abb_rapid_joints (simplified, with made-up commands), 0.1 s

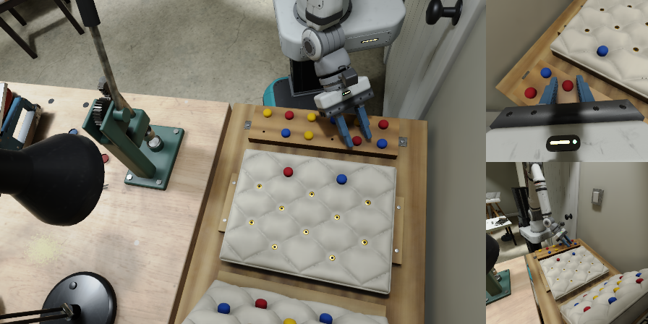R joints 11 18 146 139 35 15, 511 -6 18, 71 24 -67, 31 -95 0, 34. Torso joints 476. Camera 888 -179 738, -44 -11 -89, 9 98 -16
MoveAbsJ [11.4,17.8,145.7,139.3,34.7,14.7], v10, fine, tool0;
g_MoveTo 34.4;
Set_torso [476.3];

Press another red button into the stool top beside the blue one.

g_MoveTo 0.4;
